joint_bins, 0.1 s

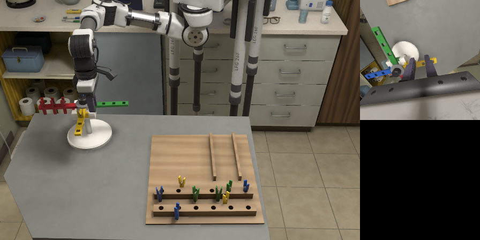R joints 63 104 -81 92 -75 98 -86, 748 -139 235, -1 1 -100, 89 45 0, 24. Torso joints 676. Base. Camera 1532 569 1030, -69 -34 -64, -44 90 0

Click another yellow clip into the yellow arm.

120 129 126 130 129 126 144 56 128 128 128 128
